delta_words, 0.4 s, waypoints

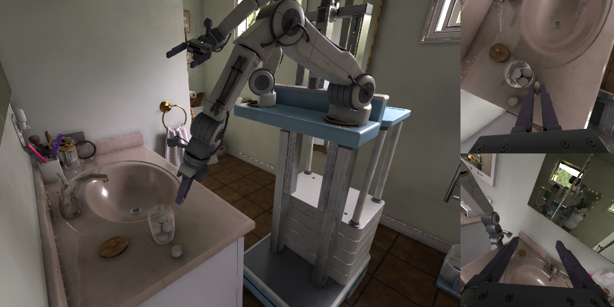R -161 9 801, -42 30 -86, -89 -33 32, 80. L -146 383 555, -37 92 15, 38 0 93, 12. Camera 1382, 0 40 92, 100 0 0

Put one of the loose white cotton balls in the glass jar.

R right 0 L left 55 up 7 near 24 ccw 2 close 6
